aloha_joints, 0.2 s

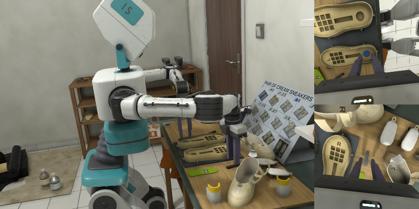R joints 93 38 -104 96 -89 77 -133, 477 -178 53, 0 0 -100, 20 -98 0, 34. L joints 88 31 -96 124 85 -85 3, 329 82 73, 0 0 -100, -100 0 0, 34. Torso joints 255. Base. Camera 83 -1161 635, 9 95 -29, 99 -12 -10
[1.535, 0.534, -1.671, 2.160, 1.476, -1.489, 0.061, 0.26, 1.622, 0.658, -1.822, 1.683, -1.555, 1.352, -2.325, 0.26, 0.255, 0.000, 0.000, 0.000]

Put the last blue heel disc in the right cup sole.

[1.561, 0.687, -1.656, 2.251, 1.505, -1.503, -0.144, 0.36, 1.623, 0.657, -1.822, 1.683, -1.555, 1.352, -2.325, 0.26, 0.255, 0.000, 0.000, 0.000]
